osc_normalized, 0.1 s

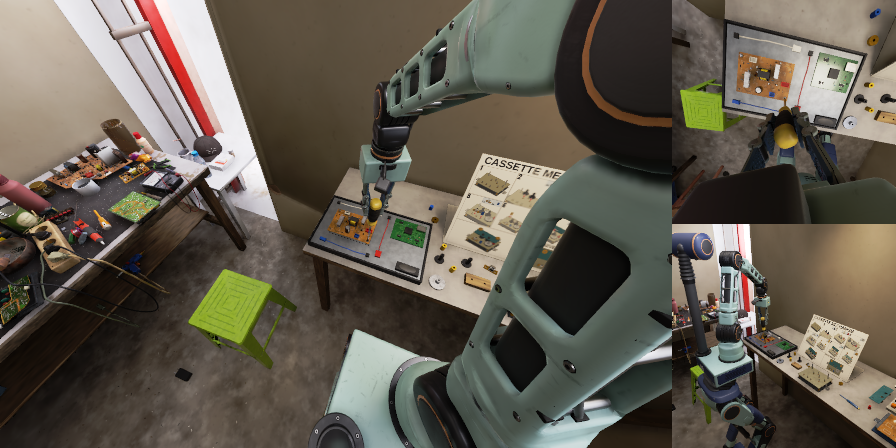R 397 215 1002, 4 1 -100, 45 -89 0, 28. Base. Camera -12 162 1463, 56 22 -80, 37 -93 0

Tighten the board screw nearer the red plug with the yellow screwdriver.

[0.000, 0.000, 0.000, 0.001, 0.000, -0.333, 0.72, 0.000, 0.000, 0.000]
